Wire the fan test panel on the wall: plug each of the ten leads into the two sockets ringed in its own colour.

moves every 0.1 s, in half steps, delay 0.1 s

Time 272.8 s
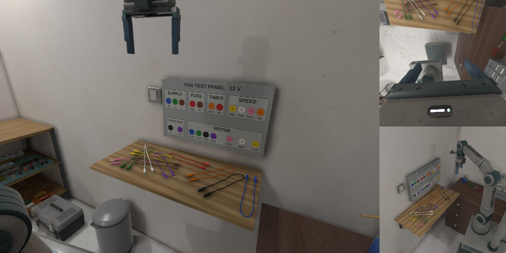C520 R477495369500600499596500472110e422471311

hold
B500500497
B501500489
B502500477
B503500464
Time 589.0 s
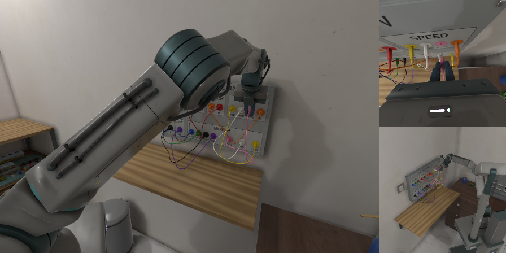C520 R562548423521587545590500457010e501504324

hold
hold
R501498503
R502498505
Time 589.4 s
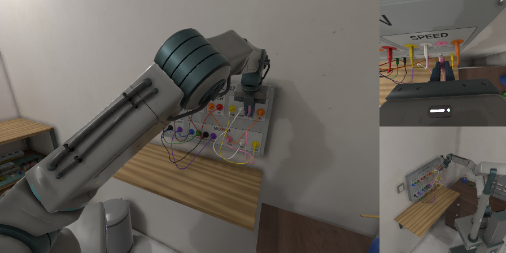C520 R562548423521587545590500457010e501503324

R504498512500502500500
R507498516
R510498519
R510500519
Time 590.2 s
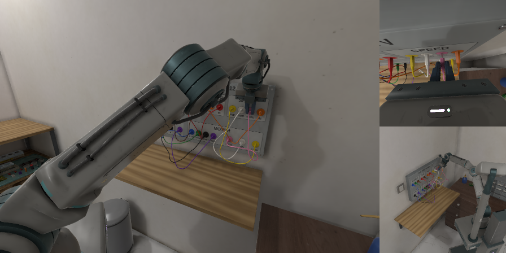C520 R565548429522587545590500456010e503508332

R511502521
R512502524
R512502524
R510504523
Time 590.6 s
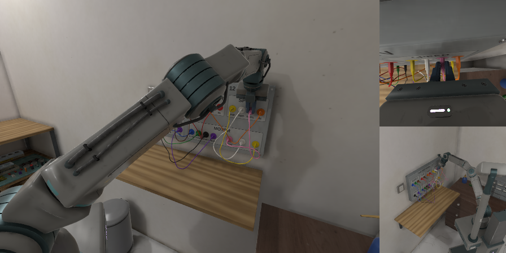C520 R567548432521588543590500456010e503512337

hold
R511504521
R508504514
R504502506
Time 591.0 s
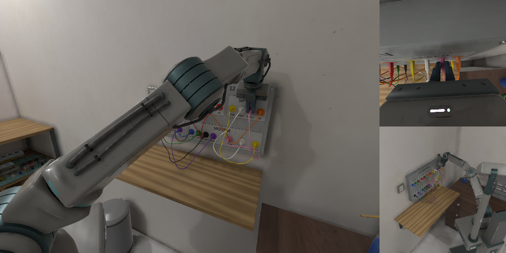C520 R567547432521588543590500456010e503513339

R501502503
R498502499
R498502499
R498502499
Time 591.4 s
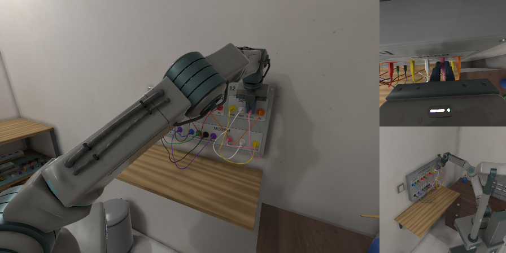C520 R566548432522587544590500456010e503510336

R499502497
hold
R499502497500500500516
hold
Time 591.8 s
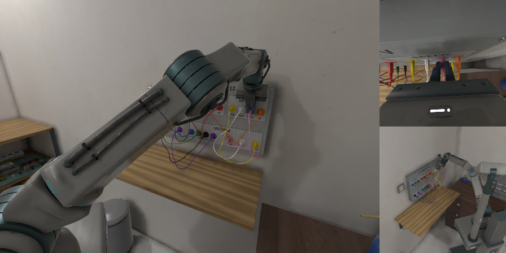C520 R566548432522587545590500456010e503510335

hold
hold
R500498500
R498494495
R491488484
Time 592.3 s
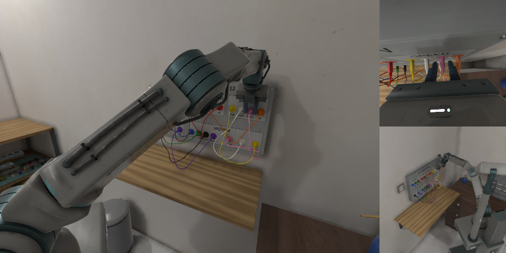C520 R566548431522587545590500456026e503509334

R479480455
R466476427
R454480398e466434390
R444488384
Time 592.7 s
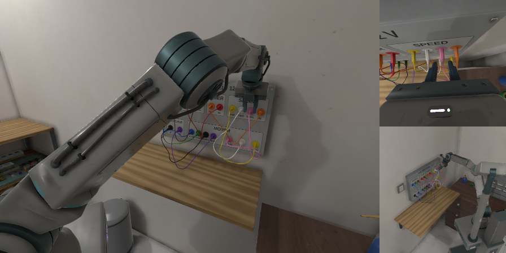C520 R562545423522587545590499456026e500502324

R441494376
R440496374500498500540
R440498374500498500540
R441498376499500502540
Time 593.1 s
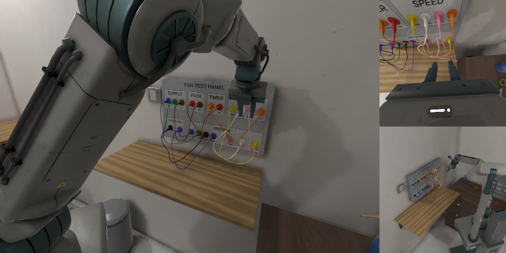C520 R550543398523586545590499456041e486488300

R448498390499500502540e404458437
R458498411499498502535e419470454
R475498443e450486468
R488498470e478496481
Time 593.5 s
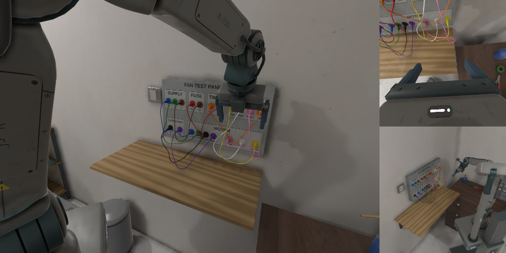C520 R539543375522587545590500456110e467479286

R495498490500500500500e492500493
Re499500497
hold
hold
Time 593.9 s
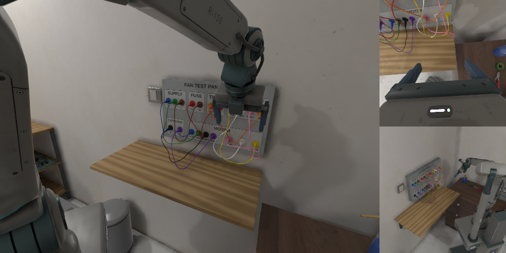C520 R537543372522587545590500456110e464479283

hold
R500500500
hold
hold
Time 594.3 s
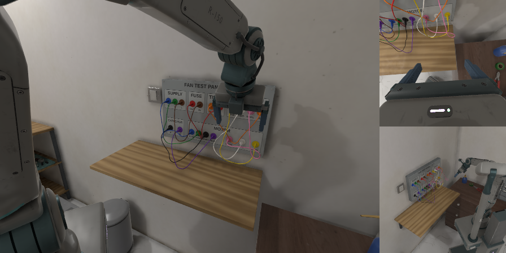C520 R538543372522587545590500456110e464479283

hold
hold
hold
hold
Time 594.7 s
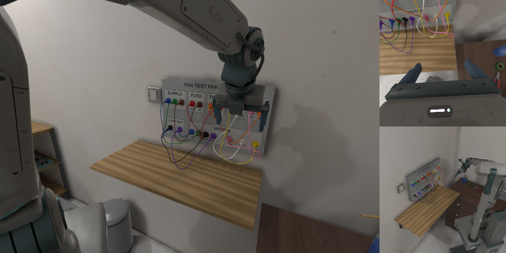C520 R538543372522587545590500456110e464479283

done
